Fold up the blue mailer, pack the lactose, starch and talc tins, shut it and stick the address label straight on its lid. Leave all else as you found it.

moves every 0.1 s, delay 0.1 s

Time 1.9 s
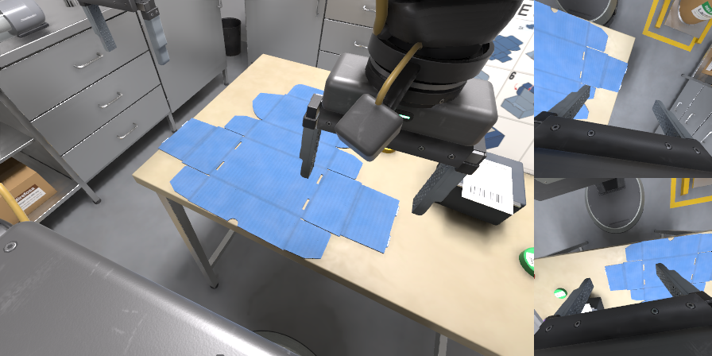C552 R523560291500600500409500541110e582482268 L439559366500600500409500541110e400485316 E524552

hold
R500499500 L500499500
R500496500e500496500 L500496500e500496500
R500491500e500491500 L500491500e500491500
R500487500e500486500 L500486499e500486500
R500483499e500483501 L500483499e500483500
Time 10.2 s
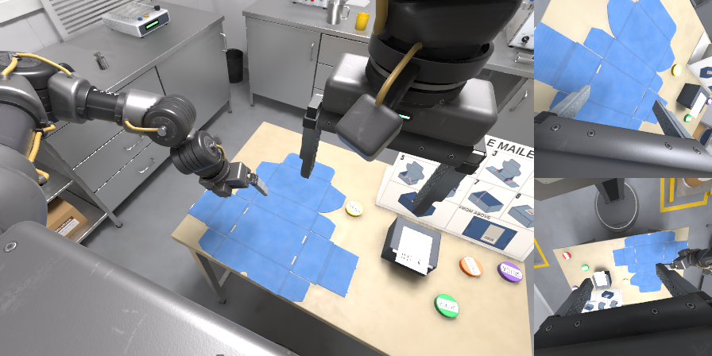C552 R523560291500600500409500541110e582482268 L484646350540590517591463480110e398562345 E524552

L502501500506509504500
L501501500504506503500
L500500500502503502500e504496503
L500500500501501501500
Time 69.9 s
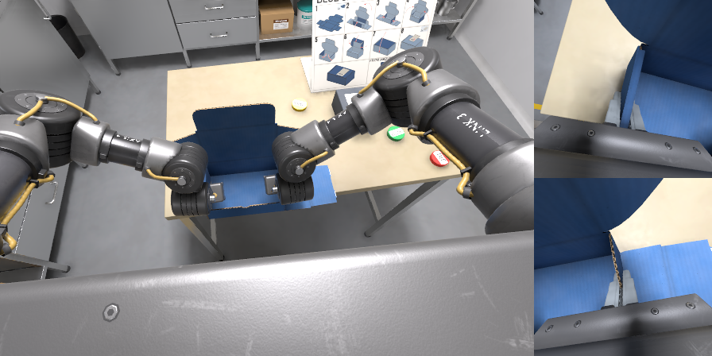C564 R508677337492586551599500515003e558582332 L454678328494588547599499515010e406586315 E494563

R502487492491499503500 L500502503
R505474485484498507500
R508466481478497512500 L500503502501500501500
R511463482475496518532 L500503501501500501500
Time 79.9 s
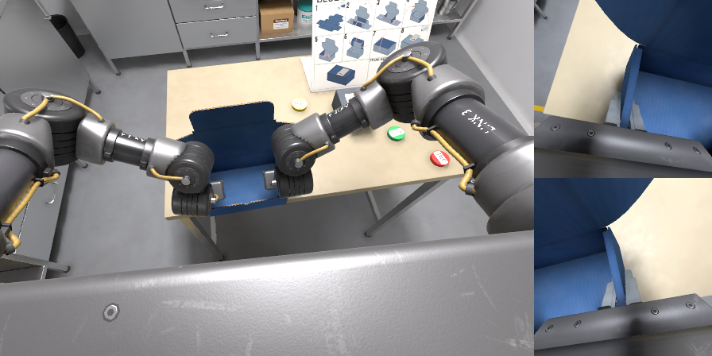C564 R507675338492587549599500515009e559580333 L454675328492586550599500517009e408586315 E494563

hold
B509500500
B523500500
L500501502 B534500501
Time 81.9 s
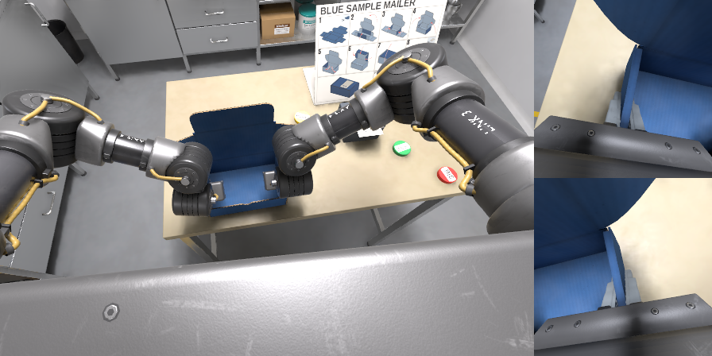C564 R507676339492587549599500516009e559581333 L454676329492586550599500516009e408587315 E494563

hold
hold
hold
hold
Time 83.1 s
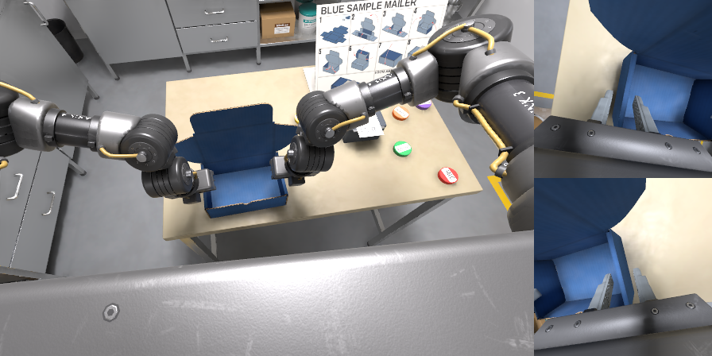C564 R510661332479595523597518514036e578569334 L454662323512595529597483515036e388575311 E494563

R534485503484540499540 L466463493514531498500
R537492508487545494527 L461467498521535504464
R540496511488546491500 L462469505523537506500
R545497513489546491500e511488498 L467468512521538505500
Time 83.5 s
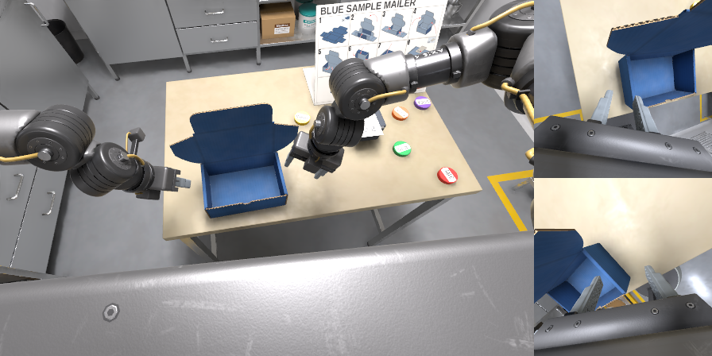C564 R523654333483598511590520461080e590562333 L442646320529589534594479473036e361567292 E494563

R555499517490544492500e523489493 L476467521517538503500
R563500521492538493500e533491488 L484466528513536501500
R568503525495527496500e541494482 L491466536508535499500
R566506527498516499500e542495479 L495467540504535498500
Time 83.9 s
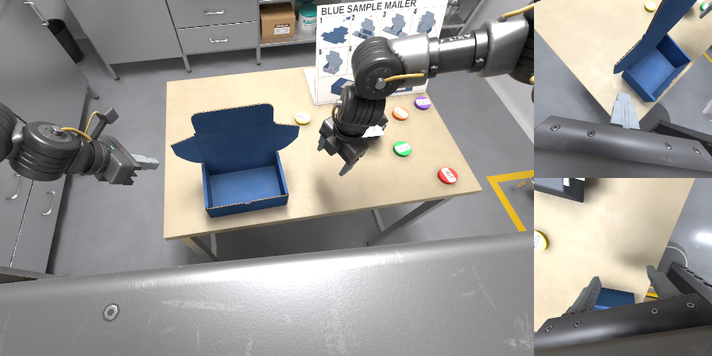C564 R545653340498600502551503414080e600558330 L431633328544582536567496426000e348560274 E494563

R566506528500512500500 L497466543503536498500
R565505528500510499500 L498468539503533498500
R565505527500509499500 L499478524502521498500
R566506527500509500500
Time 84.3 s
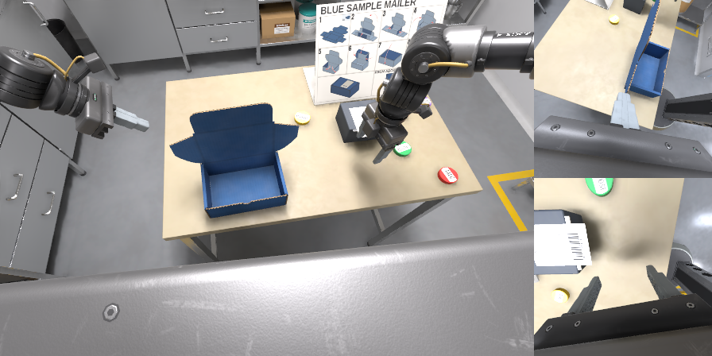C564 R571655350500600500532500405080e616556321 L429619344559579515524500403000e352551284 E494563

R564509525501510500500
R562513524501509500500 L500500498
R552526521501506499500e498512500
R538536517500503499500
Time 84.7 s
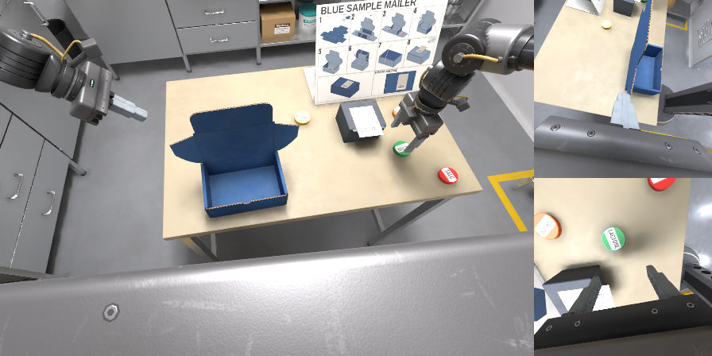C564 R598659361499600500519500402080e623558315 L429617347561579511517501401000e354550287 E494563

R521528511
R506511504 L499501501
hold
R499499498501500500500
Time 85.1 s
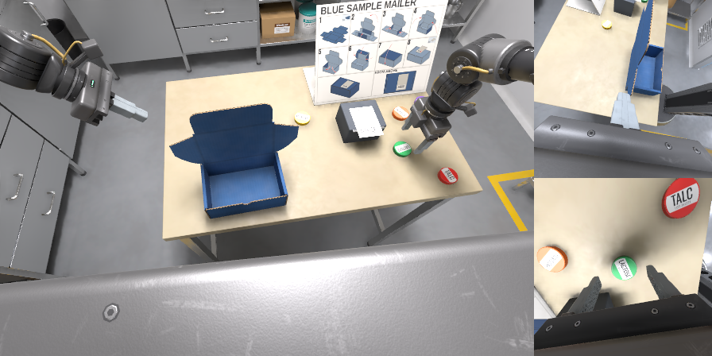C564 R609669365500600499517500401080e619563316 L429617346561579511517500401000e354550286 E494563

hold
R500501500
hold
R499501501
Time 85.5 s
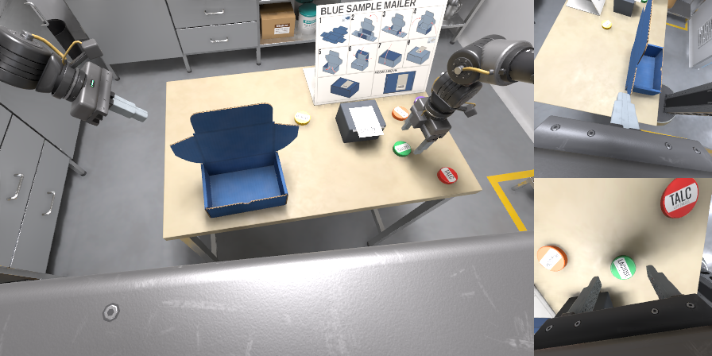C564 R609669366500600500517500401080e620563317 L429617347561579511517500401000e354550287 E494563

R498501501 L500500500
hold
hold
hold
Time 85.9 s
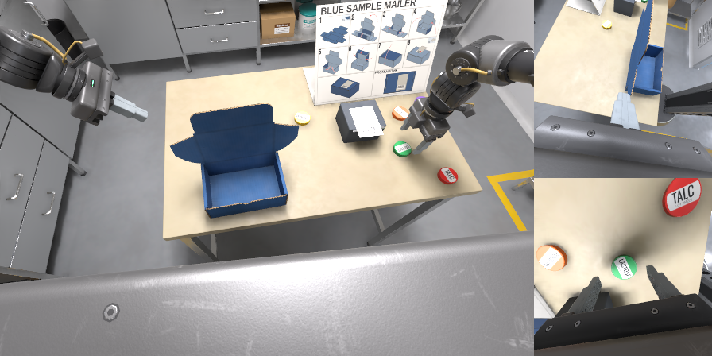C564 R608669366500600500517500401080e620564317 L429617347561579511517500401000e354550287 E494563

R499514499
R498527499
R498530498
R499524500
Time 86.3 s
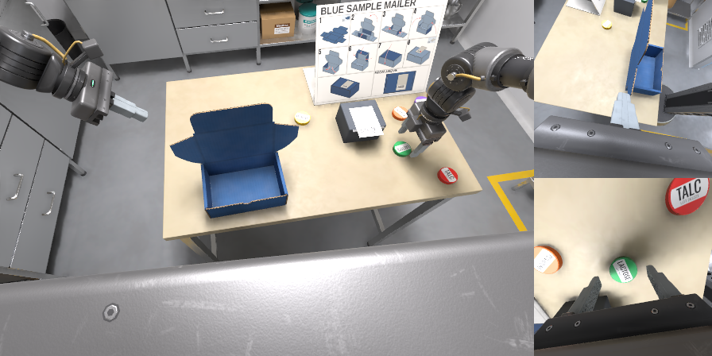C564 R608675366500600500517500401080e617568318 L429617347561579511517500401000e354550287 E494563

R500514500500500499500
hold
hold
R500499499500500500467
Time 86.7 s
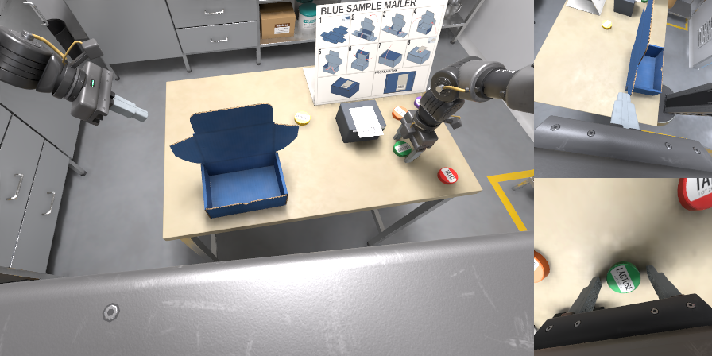C564 R608682365500600500517500401080e614572318 L429617347561579511517500401000e354550286 E494563

hold
R500500500
hold
hold
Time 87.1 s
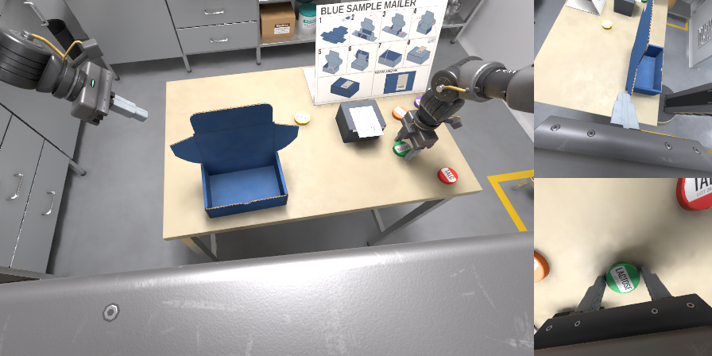C564 R608681365500600500517500401056e614572318 L429617347561579511517500401000e354550286 E494563

hold
hold
R500500500500500500492
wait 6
R500499499
hold
hold
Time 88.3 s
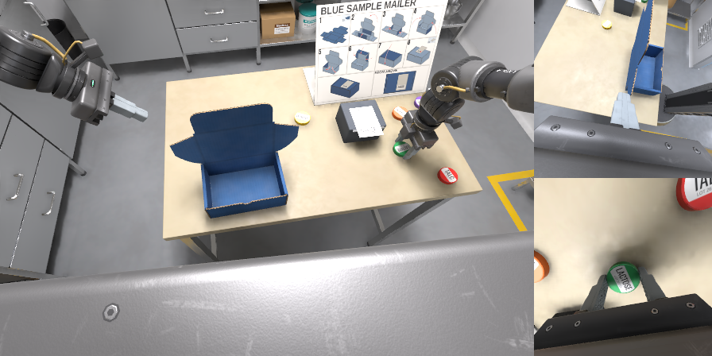C564 R608681365500600500517500401053e615572318 L429617347561579511517500401000e354550286 E494563

hold
R500477500
R500455500
R498443499
R492445495e517464492
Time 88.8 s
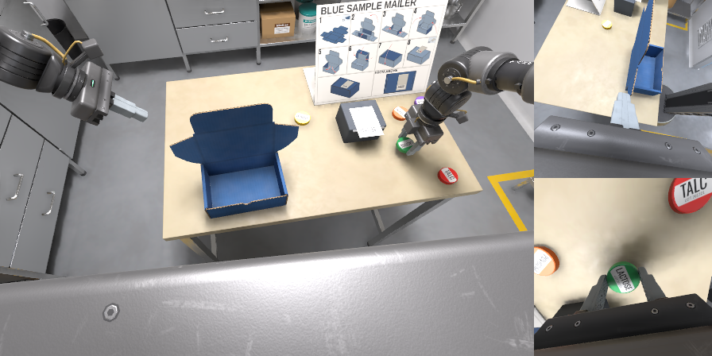C564 R608673365501600500517500401053e619566316 L429617347561579511517500401000e354550286 E494563

R477453490e511469495
R460465484
R444481478
R437493475
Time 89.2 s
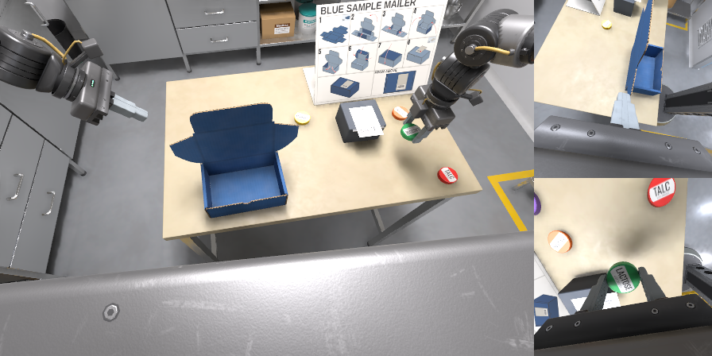C564 R599653362501600501517501401053e624554315 L429617347561579511517500401000e354550287 E494563

R435499474
R435501474e474504519
R435501473e469505521
R435500473e464507522 L500500500
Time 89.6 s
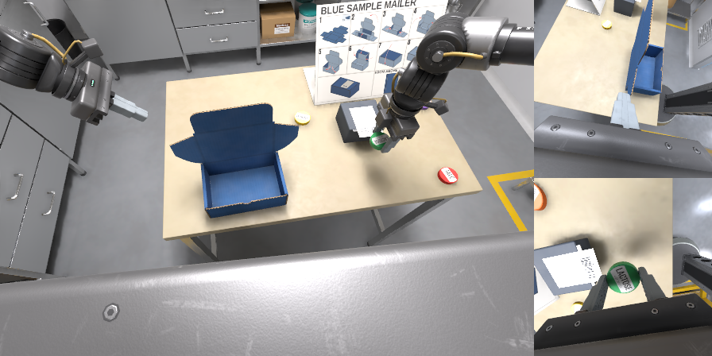C564 R573652351501600500517500401053e616555320 L429617347561579511517500401000e354550286 E494563

R435501474e458507523
R434500475e452507523
R433501477e442499524
R433500480e436495522
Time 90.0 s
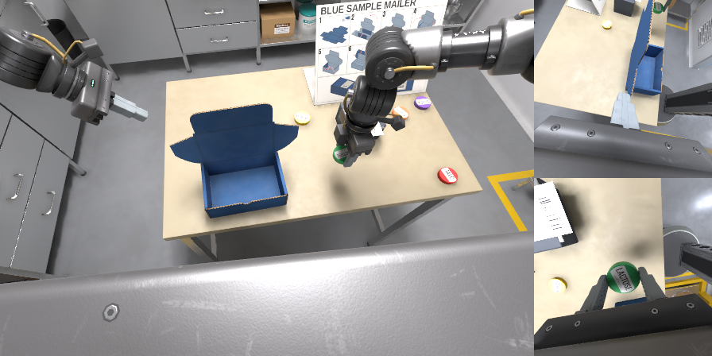C564 R546652341501600500517500401053e599558330 L429617347561579511517500401000e354550286 E494563

R432500484e434499517 Le500496501
R432500486e435504511
R431501487500500501500e433505506
R436506488e435504501
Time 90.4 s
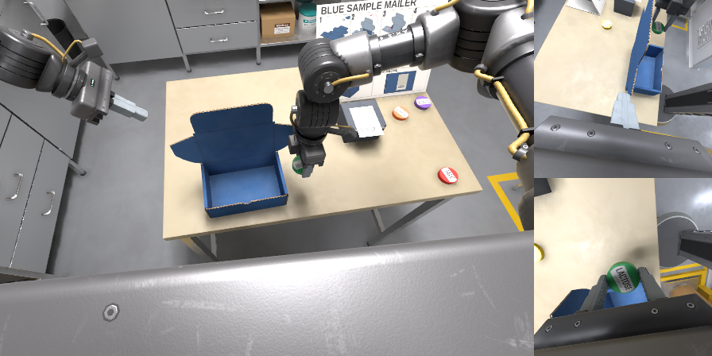C564 R518652334501600500517500401053e572558337 L429617347561579511517500401000e355549287 E494563

R453523492e449516496
R474541495e470529493
R491553498e485539491
R500553501e493537491
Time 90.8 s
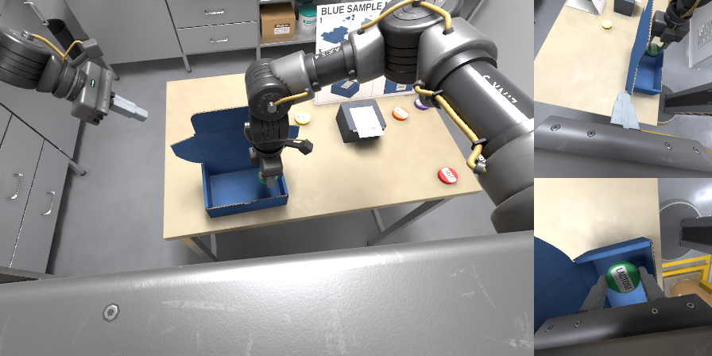C564 R498661331501600500517500401053e552564337 L429617347561579511517500401000e355549287 E494563

R503543501
R502530500
R501515500
R501505500500500500517
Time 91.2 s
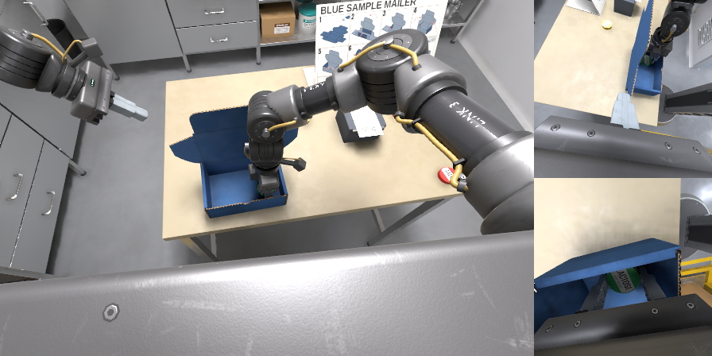C564 R497679330500600500517500401053e548576333 L429617347561579511517500401000e354549286 E494563

hold
R501500500
hold
hold
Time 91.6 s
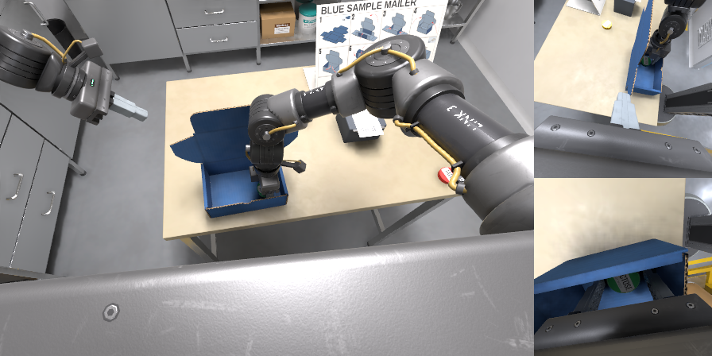C564 R497680330500600500517500401071e548577333 L429617347561579511517500401000e355549287 E494563

hold
R499476500
R499453501500499500500
R500441502501498500500e506458511
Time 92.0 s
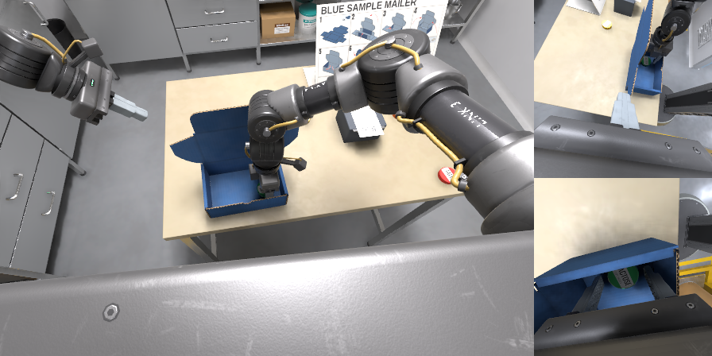C564 R497674330500600500517500401070e549575333 L429617347561579511517500401000e355549286 E494563

R506444501500495500500e508459509
R526456504500483499500e525463508
R546472507500470499500e543469506
R552485509501459499500
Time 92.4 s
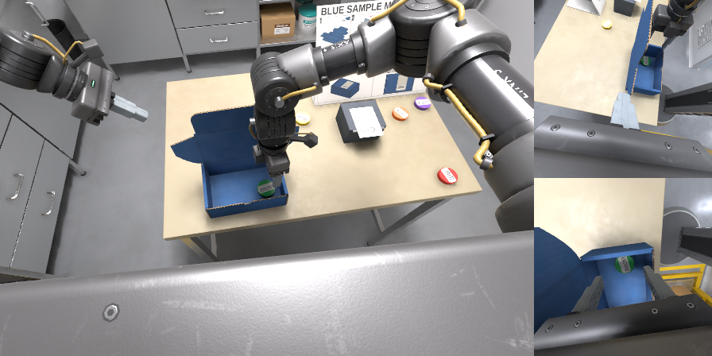C564 R504654332500600501533501406070e555560338 L429617347561579511517500401000e355549287 E494563

R545492508502454500510
R536497506503452499500
R527498504504452499500
R521499504504452499500e522490497 Le500499500
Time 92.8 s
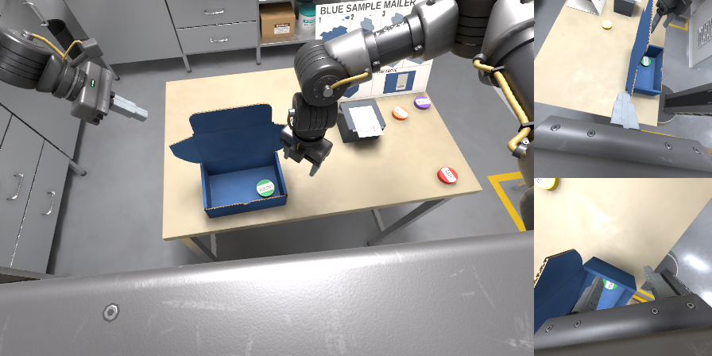C564 R521651335499600504583503445078e571552338 L429617347561579511517500401000e354549286 E494563

R518500504505453500500e522490497
R517501505505454500500
R517501506505454500500
R516502508505453500500
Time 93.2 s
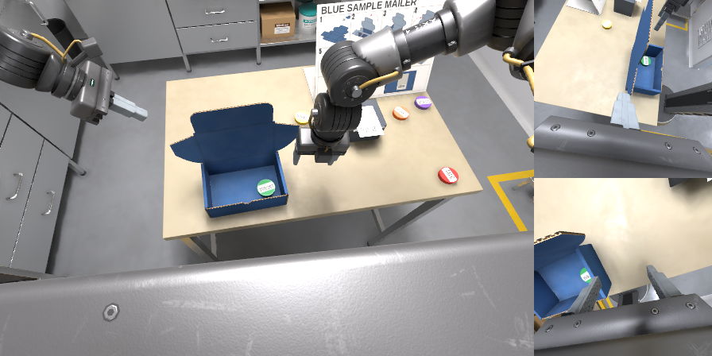C564 R528651336495599509600504509080e581548336 L429617347561579511517500401000e355549287 E494563

R514503512506453501500
R513505521506454501500e524497493
R510507532507458502500e523505492 Le500499501
R503509547506470503500e516514494
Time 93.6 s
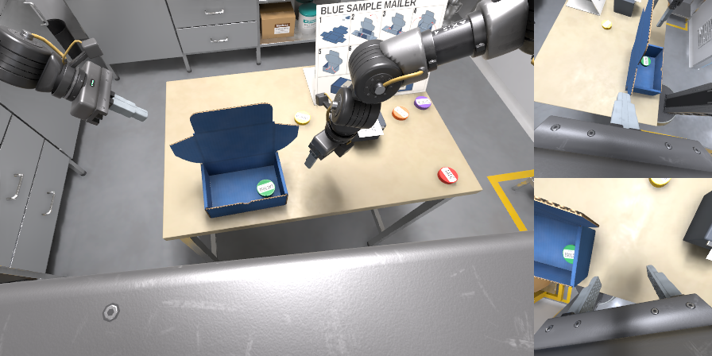C564 R533653342488599511578502563080e592547334 L429617347561579511517500401000e354549287 E494563

R497513558505484504500
R492514564505494505500
R490514566504498505500
R488513565504500505500
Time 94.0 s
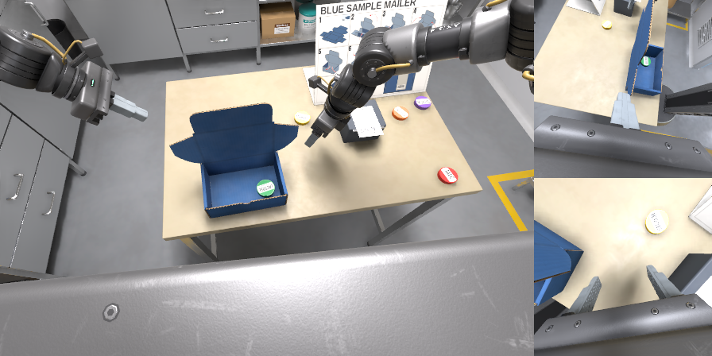C564 R533658367479597515556500583080e593554333 L429617347561579511517500401000e354549286 E494563

R489514565504501505500
R490520559503501504500
R492523551503500503500
R494516531
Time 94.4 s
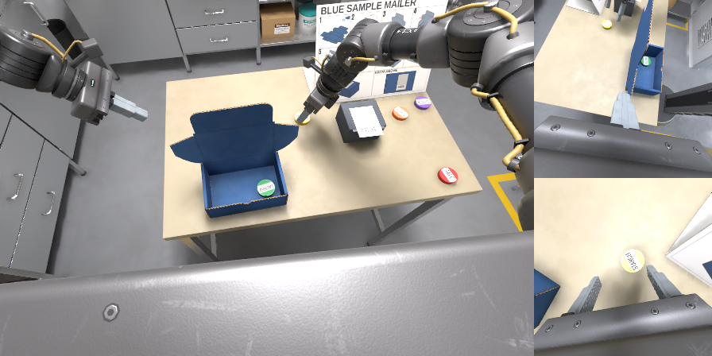C564 R529665393473594518556501583080e579563335 L429617347561579511517501401000e354549287 E494563

R497506512
hold
hold
R500500499
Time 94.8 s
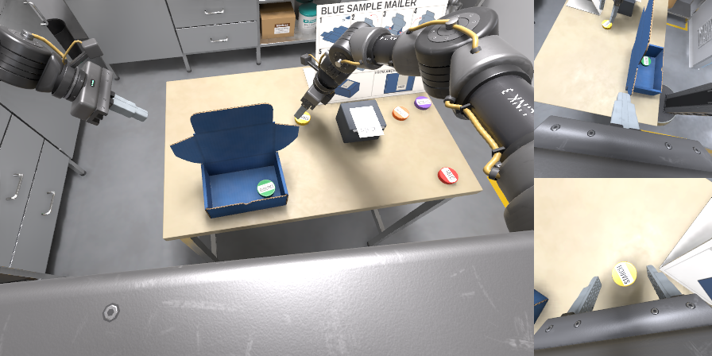C564 R528668398472594519556500583080e570569336 L429617347561579511517500401000e355549287 E494563

R500507500
R501520500
R502529499
R502527500
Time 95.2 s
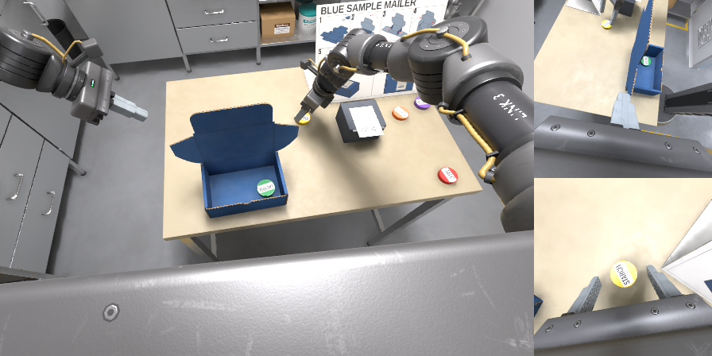C564 R528673398472594519556500583080e569572335 L429617347561579511517500401000e355549287 E494563

R501520500
R500510500
hold
hold
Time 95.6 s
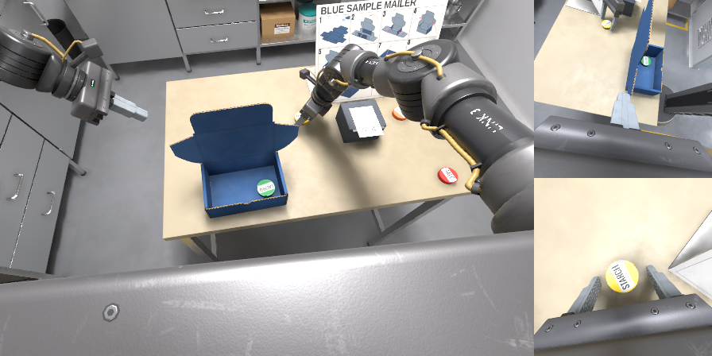C564 R529680398472594519556500583080e564580333 L429617347561579511517500401000e354549287 E494563

R501499500500501500467
hold
R500500500500500500500
hold
